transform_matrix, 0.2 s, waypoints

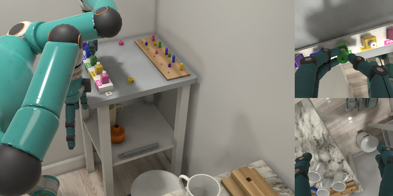R 331 -184 241, 0 0 -100, 0 100 0, 126, tips 0 -75 146, 12 74 147, -12 74 147. L 287 432 105, 0 -1 -100, 9 -100 1, 13, tips 0 16 145, 12 -15 146, -12 -15 147. Base. Camera 504 -875 847, 1 80 -60, 100 0 2
right matrix: -1.000 -0.001 0.001 0.331 -0.001 1.000 0.000 -0.184 -0.001 0.000 -1.000 0.241; gripper: 0.126; thumb: 0.000 -0.075 0.146; index: 0.012 0.074 0.147; middle: -0.012 0.074 0.147
left matrix: 0.996 0.090 0.001 0.287 0.090 -0.996 -0.008 0.432 0.000 0.008 -1.000 0.105; gripper: 0.013; thumb: 0.000 0.016 0.145; index: 0.012 -0.015 0.146; middle: -0.012 -0.015 0.147
base: 0.000 0.000 0.000

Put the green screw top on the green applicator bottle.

left matrix: 0.996 0.088 0.000 0.286 0.088 -0.996 -0.008 0.433 0.000 0.008 -1.000 0.101; gripper: 0.001; thumb: 0.000 0.008 0.143; index: 0.012 -0.009 0.144; middle: -0.012 -0.008 0.144
